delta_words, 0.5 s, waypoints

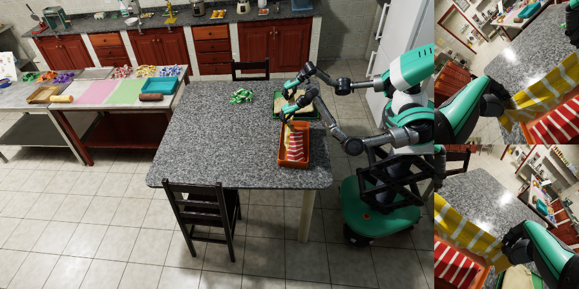R 318 1029 1474, -2 100 1, -99 -2 17, 0, tips 17 46 121, 22 59 125, 3 58 125, -13 53 122, -28 55 109. L 270 1029 1265, -5 100 1, 96 5 -28, 0, tips 15 -54 119, 20 -60 126, 3 -57 125, -13 -52 121, -27 -53 109. Base. Camera 2109, -9 68 73, 99 13 0

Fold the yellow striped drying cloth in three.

R left 1 down 1 away 2 tipaway 0t503527484i498480491m501490495r500500500l500500500 L left 1 away 2 tipaway 0t505478486i499523490m502510495r500500500l500500500 B497503500
